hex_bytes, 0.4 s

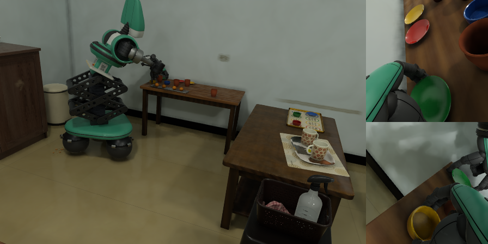R -238 660 2581, -1 100 0, 0 0 100, 52, tips 15 15 124, 24 81 125, 7 82 125, -10 40 63, -21 39 57. L -165 669 2771, 0 100 1, -99 0 17, 82, tips 15 0 125, 24 -97 125, 6 -97 125, -10 -41 58, -22 -41 53. Base. Camera 1183, 3 38 93, 100 -8 0

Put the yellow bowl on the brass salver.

7FE8017E18008008009E58008008008008008008008008008017FE7DD7F98017E48038067E48008008005167F97EC7FD8018127FE80080F7F97F47FE7FA800800800800800800
